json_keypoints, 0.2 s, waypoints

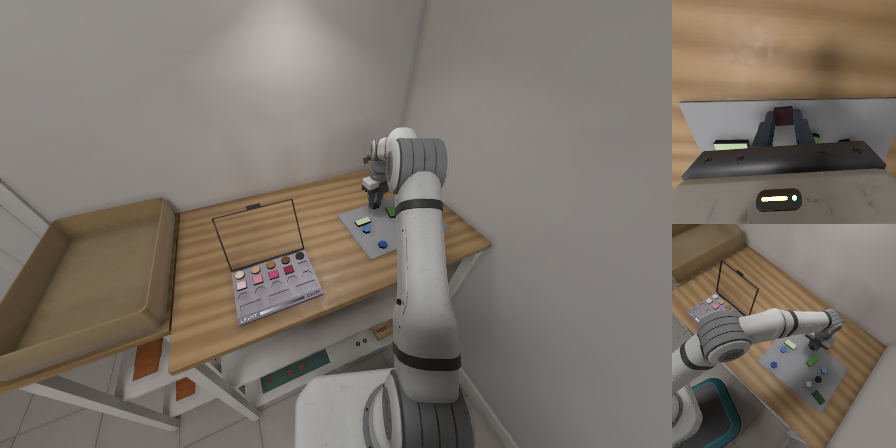R 723 -79 824, 1 0 -100, 42 -91 0, 26. Base. Camera 6 142 1408, 72 -7 -69, -9 -100 0
{"arm": {"points": [722.5, -79.4, 943.9, 713.6, -57.8, 823.9, 732.8, -99.8, 823.9]}, "base": [0.0, 0.0, 0.000]}

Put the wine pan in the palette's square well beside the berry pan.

{"arm": {"points": [722.6, -79.3, 951.6, 714.8, -60.0, 831.6, 732.0, -97.6, 831.5]}}
